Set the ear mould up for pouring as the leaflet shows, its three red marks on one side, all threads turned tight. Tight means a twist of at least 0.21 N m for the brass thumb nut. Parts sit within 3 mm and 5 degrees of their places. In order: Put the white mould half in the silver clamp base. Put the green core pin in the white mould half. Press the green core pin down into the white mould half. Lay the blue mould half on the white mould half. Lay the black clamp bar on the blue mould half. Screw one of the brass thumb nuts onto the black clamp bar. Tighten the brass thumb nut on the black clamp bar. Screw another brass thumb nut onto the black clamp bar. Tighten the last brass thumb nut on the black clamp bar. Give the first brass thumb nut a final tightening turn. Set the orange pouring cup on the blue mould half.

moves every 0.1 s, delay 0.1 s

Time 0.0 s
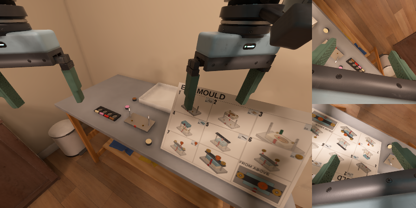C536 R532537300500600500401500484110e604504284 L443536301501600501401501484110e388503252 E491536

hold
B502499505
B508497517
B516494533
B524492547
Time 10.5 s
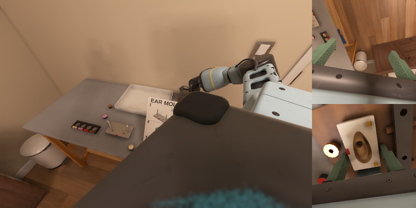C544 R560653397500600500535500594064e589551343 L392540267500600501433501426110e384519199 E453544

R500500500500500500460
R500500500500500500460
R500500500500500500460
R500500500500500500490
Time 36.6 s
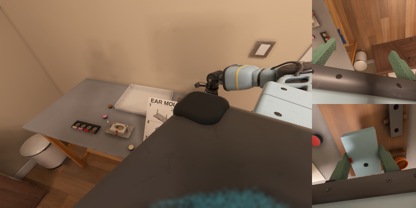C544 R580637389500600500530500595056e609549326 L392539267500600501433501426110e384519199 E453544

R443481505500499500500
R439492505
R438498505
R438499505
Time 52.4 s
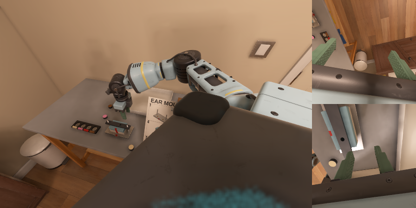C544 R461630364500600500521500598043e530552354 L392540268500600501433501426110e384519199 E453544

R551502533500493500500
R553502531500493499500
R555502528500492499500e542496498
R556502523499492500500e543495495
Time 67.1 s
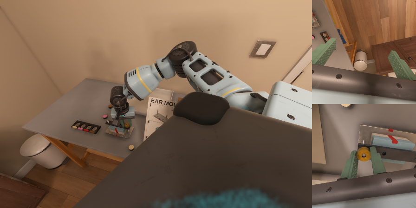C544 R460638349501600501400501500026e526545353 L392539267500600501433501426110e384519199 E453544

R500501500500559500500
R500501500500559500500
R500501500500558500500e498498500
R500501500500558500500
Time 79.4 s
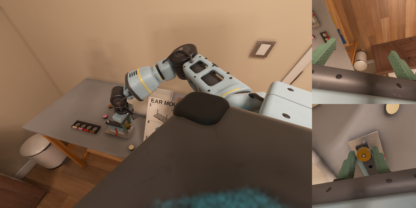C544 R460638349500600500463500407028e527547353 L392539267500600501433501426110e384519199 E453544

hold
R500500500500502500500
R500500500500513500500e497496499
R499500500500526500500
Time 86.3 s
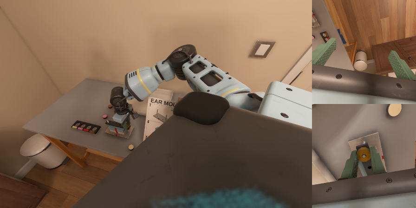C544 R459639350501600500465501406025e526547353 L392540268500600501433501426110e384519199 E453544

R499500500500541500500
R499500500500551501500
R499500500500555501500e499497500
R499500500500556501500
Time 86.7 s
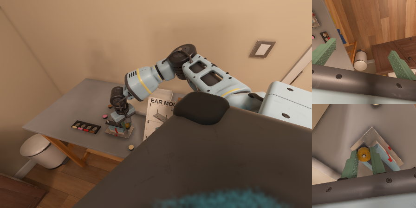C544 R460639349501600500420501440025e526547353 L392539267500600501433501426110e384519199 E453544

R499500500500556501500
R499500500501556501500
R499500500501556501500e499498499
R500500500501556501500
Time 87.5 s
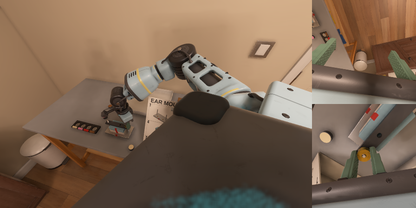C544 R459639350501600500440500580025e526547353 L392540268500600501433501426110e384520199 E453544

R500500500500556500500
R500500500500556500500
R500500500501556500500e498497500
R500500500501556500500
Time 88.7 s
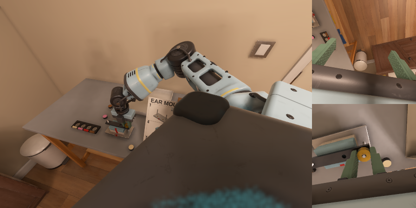C544 R459639350501600500592499461025e525545353 L392540268500600501433501426110e384520199 E453544

R499500500501546500500
R499500500501534500500e498496500
R499500500500518500500
R499500500500506501500
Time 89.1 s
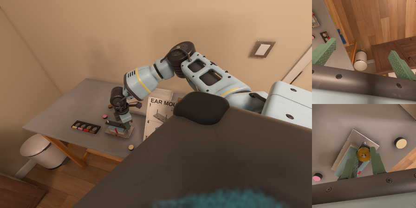C544 R459639349501600500546500411025e525545353 L392539267500600501433501426110e384519199 E453544

hold
hold
R499500500500486500512
R499500500500471500500
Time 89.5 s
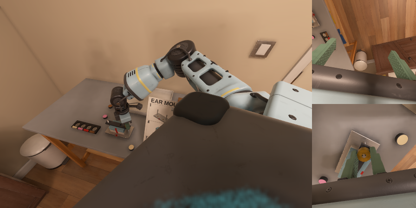C544 R460639349501600500541500409025e525544353 L392539267500600501433501426110e384519199 E453544

R499500500500457501500e506509501
R501500500500446500500
R501500500500442500500
R501501500500441500500
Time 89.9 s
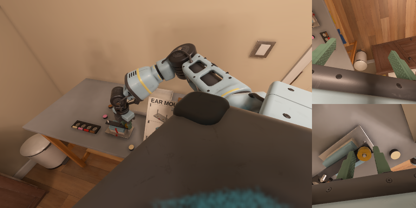C544 R459639349500600500586500449037e526547353 L392539267500600501433501426110e384519199 E453544

R500500500500441500500
R499499500500441500500e499499500
R500500500500441500500
R500500500500441500500
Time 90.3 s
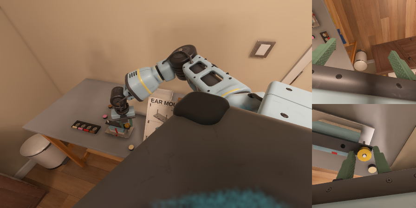C544 R459639349500600500594500534037e527547353 L392539267500600501433501426110e384519199 E453544

R500500500500441500500
R500500500500441500500e499498500
R500501500500441500500
R500500500500443500500
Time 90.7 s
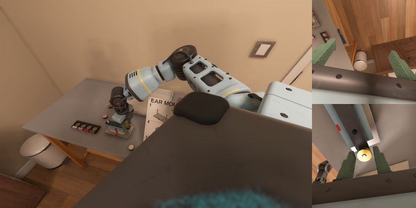C544 R460639349500600500533500594037e527548353 L392539267500600501433501426110e384519199 E453544

R500500500500452500500
R500500500500465500463
R500500500500480500500
hold
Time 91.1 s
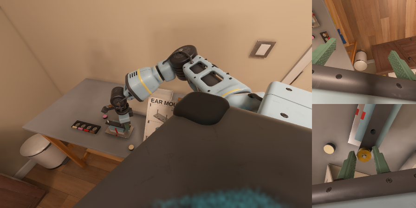C544 R459639349500600500464500593028e527548353 L392539267500600501433501426110e384519199 E453544

hold
R500500500500503500500
R500500500500514500500e498497499
R500500500500527500500
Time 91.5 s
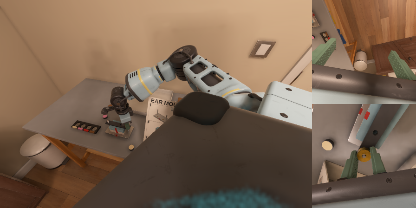C544 R459639349500600500459500591026e527548353 L392539267500600501433501426110e384519199 E453544

R500500500500541500500
R500500500500551500500
R500500500500556500500e499498500
R500500500500558500500
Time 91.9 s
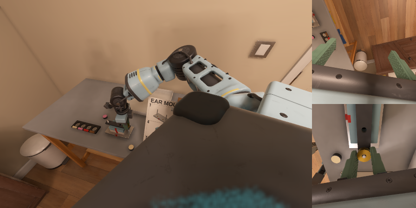C544 R459639349500600500515500599026e527548353 L392540268500600501433501426110e384520199 E453544

R500500500500557500500
R500500499500557500500
R500500499500558500500e499498500
R500500499500558500500
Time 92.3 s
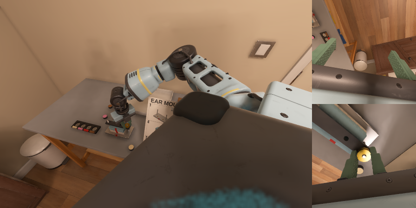C544 R459639350501600500585499553026e527548353 L392540267500600501433501426110e384519199 E453544

R500500500500557500500
R500500500500555500500
R500500500501547500500e499498499
R499500500501535500500
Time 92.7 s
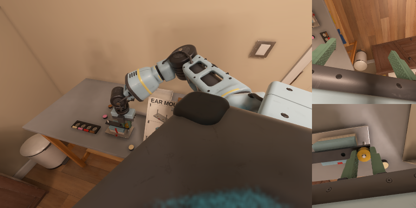C544 R460639349501600500596499472025e527548353 L392539267500600501433501426110e384519199 E453544

R499500500500519500500
hold
R499500500500501500500
hold
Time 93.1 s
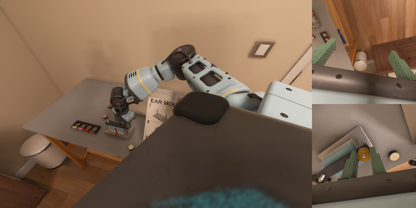C544 R459640350501600500581499442025e526548353 L392540268500600501433501426110e384520199 E453544

hold
R499499500500500500515
hold
R499498500
R500498500
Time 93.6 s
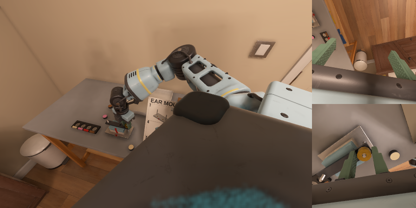C544 R459639350501600500581499441039e526547353 L392540268500600501433501426110e384520199 E453544

hold
hold
hold
R502490503
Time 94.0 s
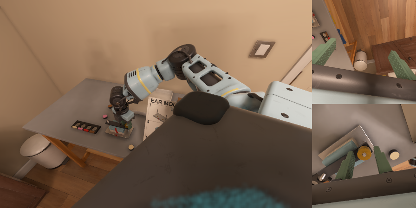C544 R459639350501600500581499441040e526547353 L392540268500600501433501426110e384520199 E453544

R505481508500499500503
R514480523500493501500
R525486537500487500500
R531492547500483500500
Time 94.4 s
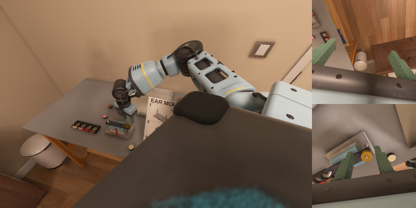C544 R462633354500600500584500445043e531544354 L392540268500600501433501426110e384519199 E453544

R533498548500480499500e526500503
R538502545500477499500e528501502
R542502540500475500500e532502500
R549501532500474500500e538502498
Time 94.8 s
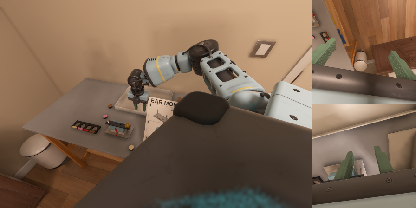C544 R480631376501600500597499476043e544544355 L392540267500600501433501426110e384520199 E453544

R554502523501472500500e543501496
R557505514500471500500
R557502508500471500500
R559502504500472499500
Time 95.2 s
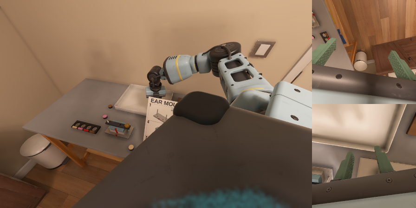C544 R503632385500600500598500518043e562545354 L392540267500600501433501426110e384520199 E453544

R560503501500472499500
R559503500500473500500
R559503501500474500500
R557506501500476499500
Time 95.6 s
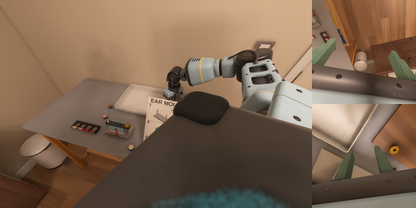C544 R529633386500600500583500556043e584547346 L392540267500600501433501426110e384519199 E453544

R553510500500478499500
R539513500500480500500
R524514500500484500500
R510510501500490499500
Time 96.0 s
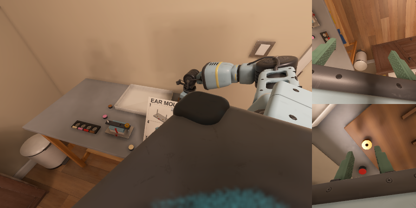C544 R547637386500600500564500577043e597549337 L392539268500600501433501426110e384519199 E453544

R503504501
R500500500500500500500
hold
R500501500500499500500
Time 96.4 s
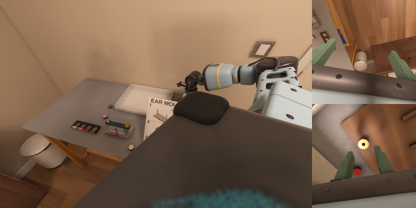C544 R550639386501600500557499582043e598550337 L392540267500600501433501426110e384519199 E453544

R499508500500495500500
R499517499499491500500
R500524499500492501500
R500526500500496501500
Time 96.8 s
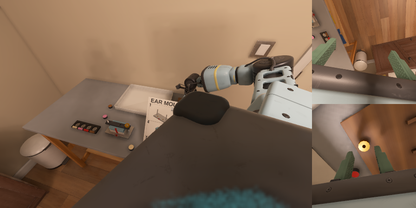C544 R550644386500600500550500587043e597550338 L392540267500600501433501426110e384519199 E453544

R500522500500498500500
R500515500
R500508499
hold
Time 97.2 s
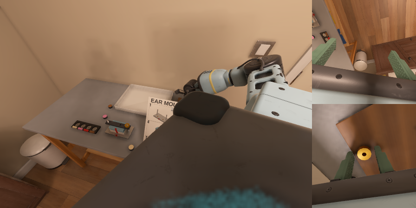C544 R550653386500600500547500588043e592551341 L392540267500600501433501426110e384519199 E453544

R500500500
hold
R500500500500500500460
R500500500500500500460
R500500500500500500460
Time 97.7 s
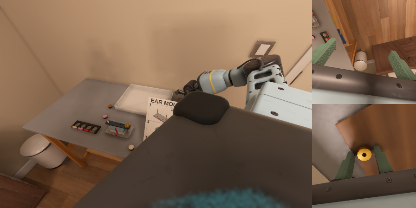C544 R550653386500600500547500588041e592551341 L392540267500600501433501426110e384519199 E453544

hold
hold
hold
R500488500
R499474500
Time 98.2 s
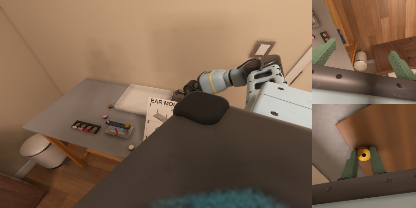C544 R550653385500600500547500588025e592551341 L392540267500600501433501426110e384519199 E453544

R495459500500496500500
R488450499500490500500
R471457498500483500500
R454470497500476500500
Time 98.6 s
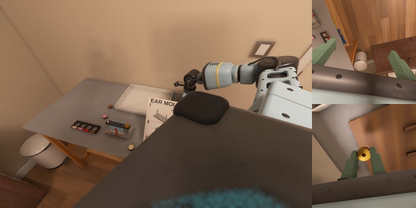C544 R546634385499600501538500592025e598549337 L392539268500600501433501426110e384519199 E453544

R442484496499470499500
R438493495500466500500
R438499495500464500500
R438500495500462500500e451495522
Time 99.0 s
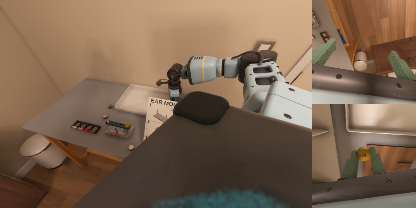C544 R522628383500600500492500600025e586548345 L392540267500600501433501426110e384519199 E453544

R439500493500460500500e449495519
R439499492500458501500e449497515
R439501490500457500500
R439499489500457500500
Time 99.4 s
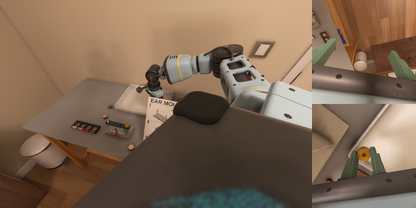C544 R495629380500600500436500577025e564546354 L392540268500600501433501426110e384520199 E453544

R440500486500457500500
R441500485500457501500
R441500483500457501500
R441499482501458500500e445502493
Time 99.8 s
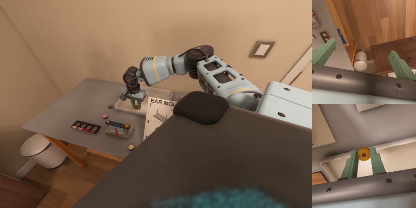C544 R468628375500600499402500522025e541548355 L392540268500600501433501426110e384520199 E453544

R441500481501461500500
R441500481500463500500
R443501481500465500500
R447504482501468501500
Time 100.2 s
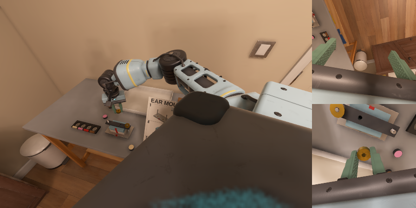C544 R442628366500600499407500464025e517550350 L392539267500600501433501426110e384519199 E453544

R459508487500471501500
R474511492500476500500
R488508496501486500500
hold
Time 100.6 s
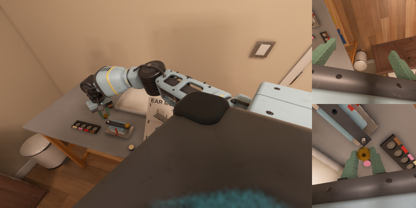C544 R427632361500600500427500431025e499556340 L392540267500600501433501426110e384519199 E453544

hold
R501500501
hold
R501500499
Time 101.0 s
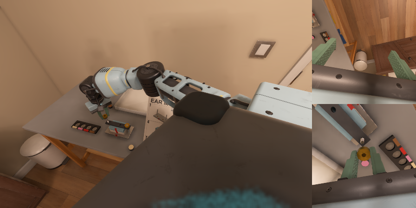C544 R427632361500600500429500430025e498556340 L392539267500600501433501426110e384519199 E453544

R503500497
R504501497
R504501496499500500500
R504501496
